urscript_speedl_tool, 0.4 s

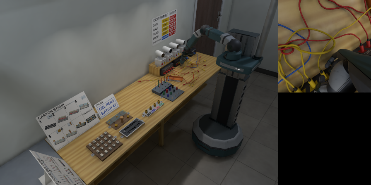R 454 1204 2221, 11 60 79, -49 73 -48, 16, tips 17 26 106, 17 69 108, 6 43 74. Base. Camera 1243, -4 59 81, 100 6 0

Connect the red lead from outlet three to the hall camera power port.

speedl(in_tool([0.103, 0.029, -0.193, 0.02, 0.15, 0.46]), a=5)
rq_move(213)
set_thumb([0.000, 0.000, 0.000])
set_index([0.000, 0.000, 0.000])
set_middle([0.000, 0.000, 0.000])
set_base([0.000, 0.000, 0.000])
